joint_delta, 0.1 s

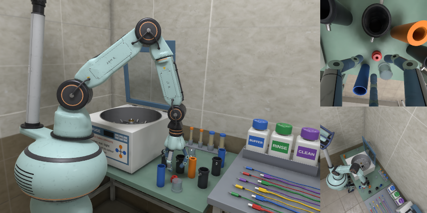R joints 50 37 121 22 18 40, 234 -319 789, 0 1 -100, -35 -94 -1, 56, tips 0 -36 147, 32 18 146, -31 18 146. Torso joints 267. Base. Camera -602 -764 1296, 82 52 -24, 54 -84 4

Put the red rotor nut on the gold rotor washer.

R506534500549457433499t500500500i500500500m500500500 B500500500
